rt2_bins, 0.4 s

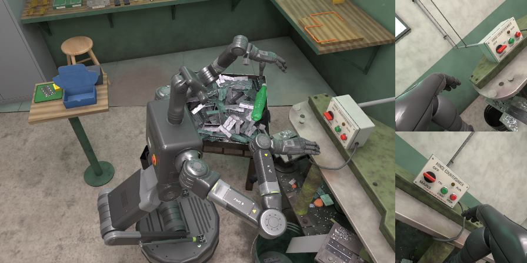R 539 -233 989, 57 -14 -81, 78 -20 59, 96, tips 15 -12 123, 21 106 124, 4 106 125, -13 107 122, -28 104 102. L 590 174 1099, 35 -14 -93, -86 34 -37, 96, tips 15 12 123, 21 -106 124, 4 -106 125, -13 -107 122, -28 -104 102. Base. Camera -106 -851 2017, 19 64 -74, 95 -31 -2

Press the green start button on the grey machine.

0 128 128 128 128 128 128 0 128 128 128 128 128 128 128 128 128 128 128 128 128 128 128 128 128 128 128 128 128 0 128 128 128 128 128 128 128 128 128 128 128 128 128 128 128 144 124 127
